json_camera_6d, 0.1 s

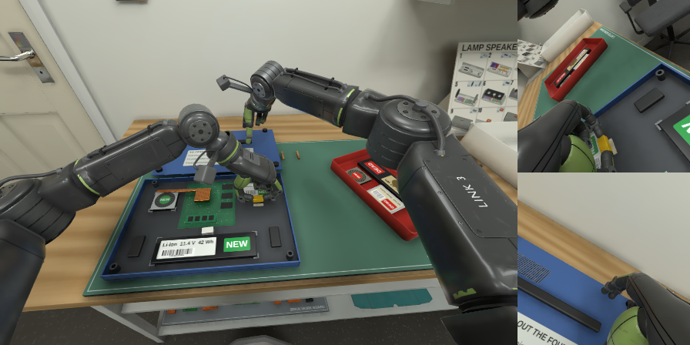R -35 -129 675, -18 76 63, -7 -65 76, 87, tips 15 -4 124, 24 98 125, 7 98 125, -10 40 66, -22 39 59. L -1 64 498, 0 73 68, -100 5 -5, 10, tips 18 -29 107, 18 -63 108, 6 -45 63, -10 -43 55, -22 -42 50. Base. Head -7 43. Camera 1203, 0 -73 -68
{"right": {"position": [-0.035, -0.129, 0.675], "rotation": [-0.981, -0.089, -0.172, -0.075, -0.645, 0.760], "gripper": 0.087, "thumb": [0.015, -0.004, 0.124], "index": [0.024, 0.098, 0.125], "middle": [0.007, 0.098, 0.125], "ring": [-0.010, 0.040, 0.066], "little": [-0.022, 0.039, 0.059]}, "left": {"position": [-0.001, 0.064, 0.498], "rotation": [0.069, 0.683, -0.727, -0.998, 0.049, -0.049], "gripper": 0.010, "thumb": [0.018, -0.029, 0.107], "index": [0.018, -0.063, 0.108], "middle": [0.006, -0.045, 0.063], "ring": [-0.010, -0.043, 0.055], "little": [-0.022, -0.042, 0.050]}, "base": [0.000, 0.000, 0.000], "head": [-0.124, 0.751]}

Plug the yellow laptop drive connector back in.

{"right": {"position": [-0.035, -0.129, 0.675], "rotation": [-0.981, -0.089, -0.172, -0.074, -0.645, 0.760], "gripper": 0.088, "thumb": [0.015, -0.004, 0.124], "index": [0.023, 0.098, 0.125], "middle": [0.007, 0.098, 0.125], "ring": [-0.010, 0.040, 0.066], "little": [-0.021, 0.039, 0.060]}, "left": {"position": [-0.001, 0.070, 0.501], "rotation": [0.068, 0.677, -0.733, -0.998, 0.046, -0.051], "gripper": 0.000, "thumb": [0.019, -0.042, 0.101], "index": [0.021, -0.049, 0.100], "middle": [0.006, -0.045, 0.063], "ring": [-0.010, -0.043, 0.055], "little": [-0.022, -0.042, 0.051]}, "base": [0.000, 0.000, 0.000], "head": [-0.124, 0.750]}
